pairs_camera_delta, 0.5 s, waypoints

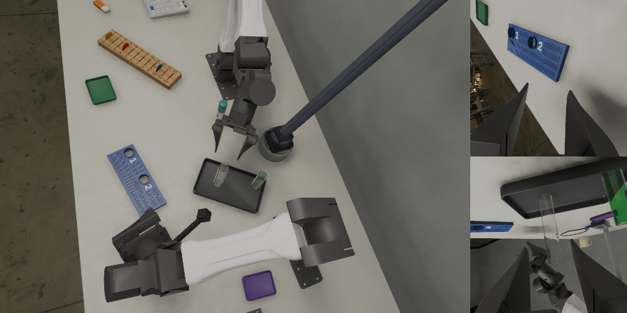R -19 -11 783, -34 92 20, 94 34 4, 58. L -187 150 703, -51 -26 82, 29 84 45, 53. Camera 807, 18 -41 -90

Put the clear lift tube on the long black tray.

R: position x=+11 y=-28 z=-14 rotation rx=-0.3 ry=-0.3 rz=-0.4 grip=-1 | L: position x=-1 y=+0 z=+1 rotation rx=+0.0 ry=+0.1 rz=+0.0 grip=-1
